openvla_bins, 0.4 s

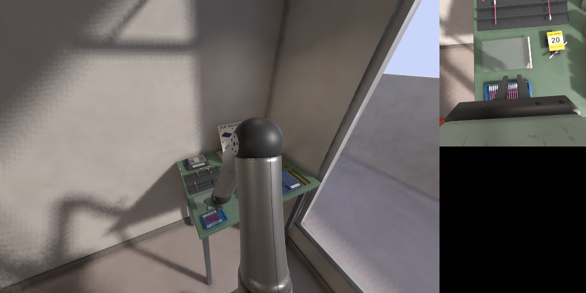R -34 307 774, -20 53 83, 91 -23 36, 18. Base. Camera 719, 0 -85 -53

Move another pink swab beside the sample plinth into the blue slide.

81 96 176 124 133 129 43 128 128 128
